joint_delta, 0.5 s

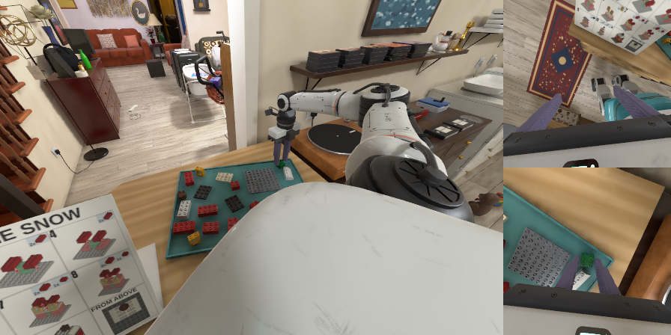R joints 101 92 -116 69 95 -76 0, 317 -688 40, 0 -1 -100, -40 -92 1, 40. L joints -2 128 44 120 -37 99 -129, 269 258 382, 0 0 -100, 0 -100 0, 128. Torso joints 375. Base. Head -60 40. Camera 112 -74 533, 38 -66 -65, -87 -50 0

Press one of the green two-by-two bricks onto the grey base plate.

R479489485491519532497500 B500500500 E500500
